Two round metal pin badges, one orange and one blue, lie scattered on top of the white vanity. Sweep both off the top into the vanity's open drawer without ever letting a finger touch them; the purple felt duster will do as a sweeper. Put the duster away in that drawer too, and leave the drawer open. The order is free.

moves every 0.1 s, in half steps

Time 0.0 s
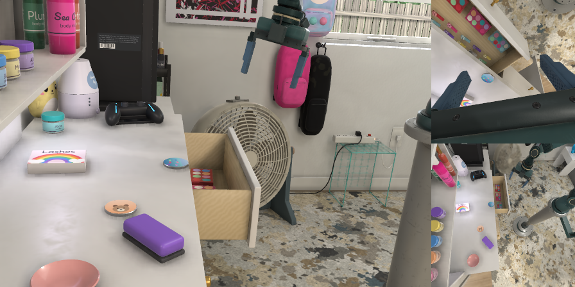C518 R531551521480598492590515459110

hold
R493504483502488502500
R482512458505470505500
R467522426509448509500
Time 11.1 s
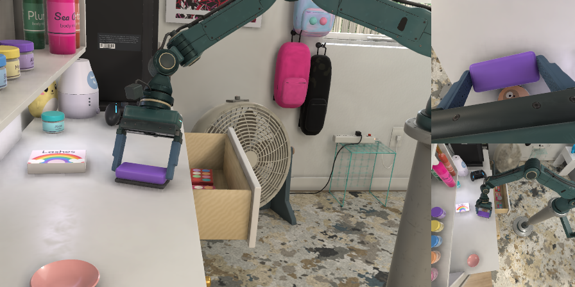C518 R468591468488586451403500523099

R503500605502574500500
R510500600500584500500
R523500600500586500500
R542500593500582500500
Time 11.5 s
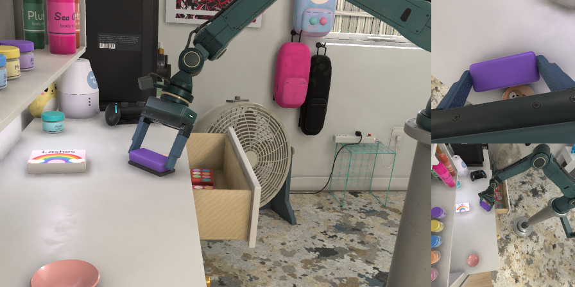C518 R470591487466586463427500568099

R559500588500576500500
R581500573500550498500
R590498564502522498500
R578492565
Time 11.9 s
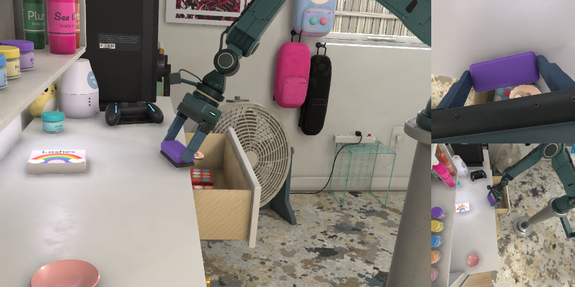C518 R483591502455587477455500589099

R553486571
R528484583501504496500
R517486592505510489500
R511492603509516480500
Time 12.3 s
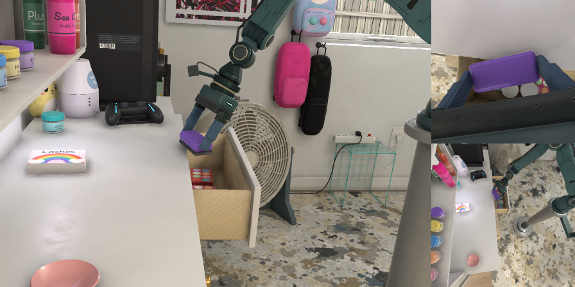C518 R490589514456587479457500590099

R510496608510522472500
R510500612512526468500
R510500610512528468500
R510502610510526468500
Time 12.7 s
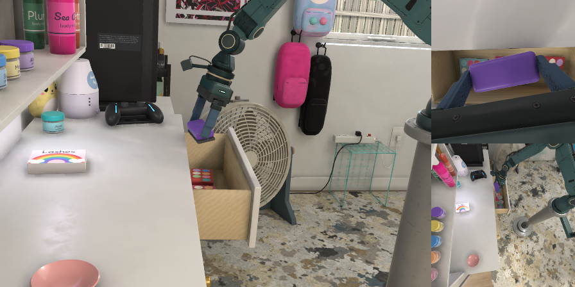C518 R493588537473596491472501596099

R511500605508526469500
R509500590506522473500
R508498568505518479500
R504500540502510488500
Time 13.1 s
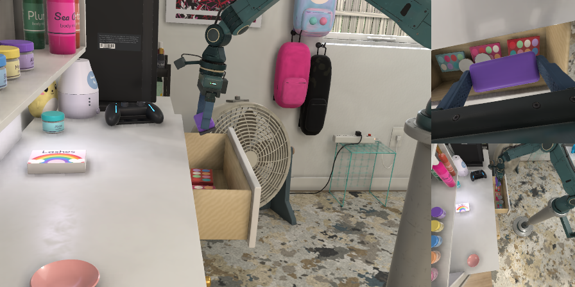C518 R494588554489599498487500599099

hold
hold
hold
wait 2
R497518519
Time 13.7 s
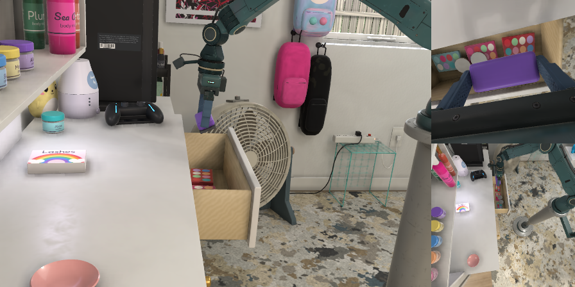C518 R494588557492600499488500599099

R495538535
R498566539
R498580527
R500594514
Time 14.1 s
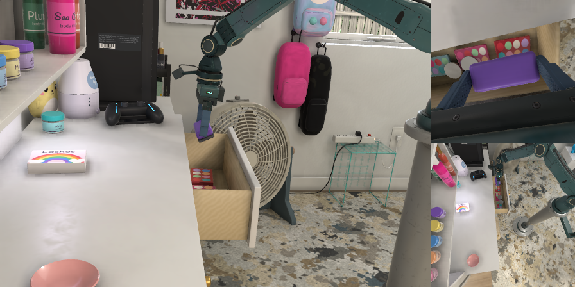C518 R494598562492600498488501599099

R499596506
R500596502
R500592500
R500578500
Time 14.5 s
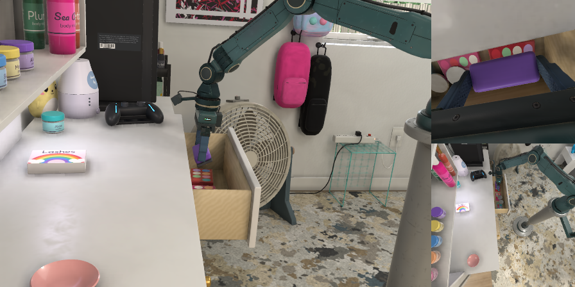C518 R494616563492600498488501599099

R500560498
R500532500
hold
R500500500
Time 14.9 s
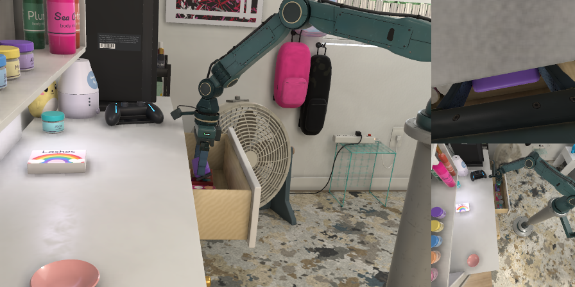C518 R494624563491600499488500599099

hold
hold
R500502500
R500506500
R500512500
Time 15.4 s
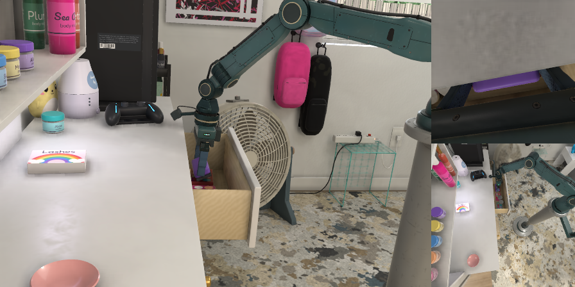C518 R494625563492600499488500599099

R500512500
R500514500
R500512500
R500500500
hold
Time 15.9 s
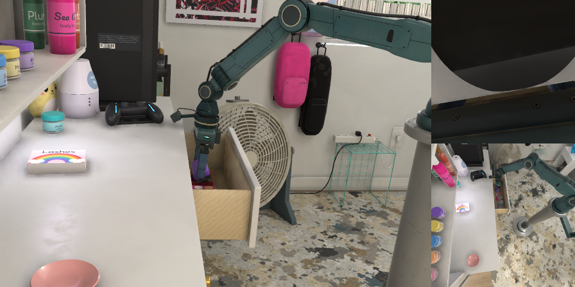C518 R494626563491600499488500599099

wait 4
R500500500500500500511
hold
hold
hold
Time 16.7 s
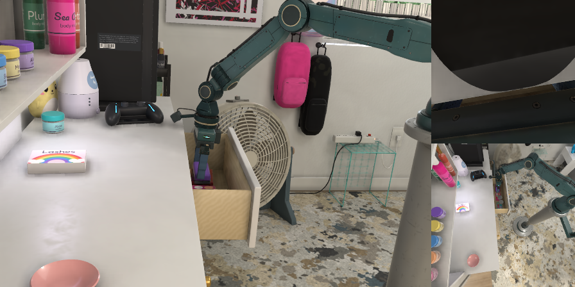C518 R494626563491600499488500599110

hold
R500482500
R500458500
R500430500
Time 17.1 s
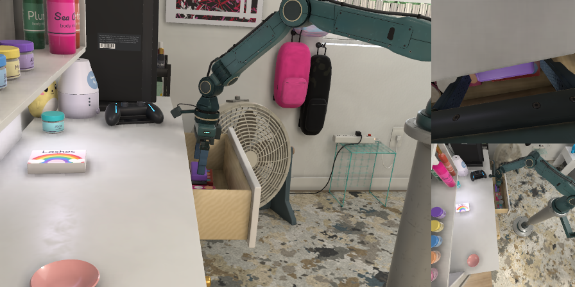C518 R494621563491600499488500599110

R500414500
R500402500
R500398500
R500398498501500504500
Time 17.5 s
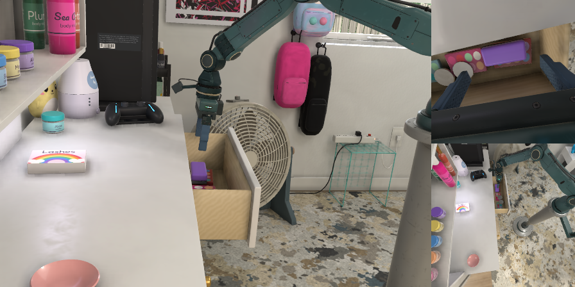C518 R494606563491600499488500599110

R498400498501500508500
R496406501505500518500
R492414503508502527500
R493428505513502531500
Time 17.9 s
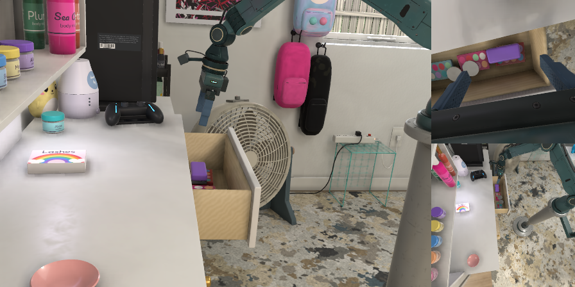C518 R493586563478598503489495599110

R493440505516502528500
R495454505517500522500
R496466503514500514500
R498482502509500507500
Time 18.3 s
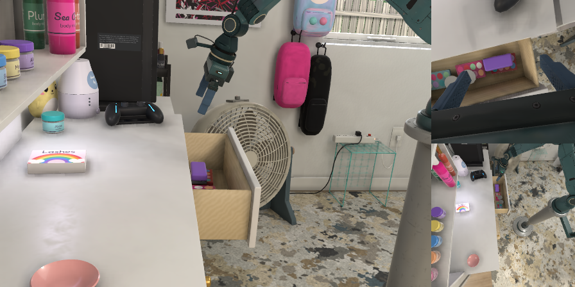C518 R492578564466593512491485598110

R498492500
hold
R500500500
hold
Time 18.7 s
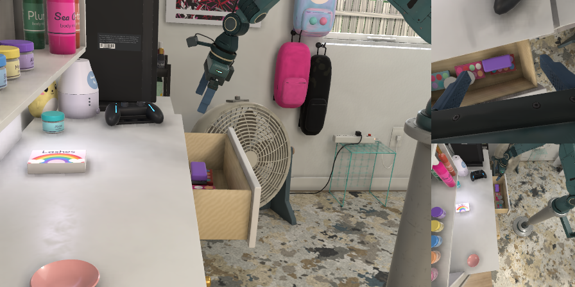C518 R492577564465593513491483598110

hold
hold
hold
hold
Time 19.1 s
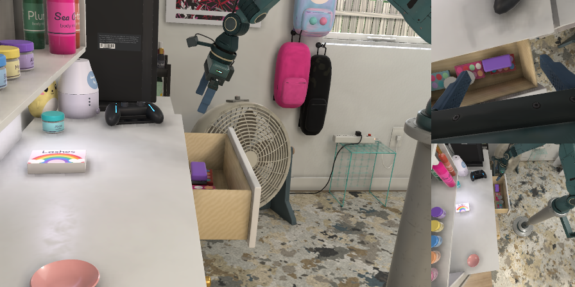C518 R492577564465593513491483598110

done
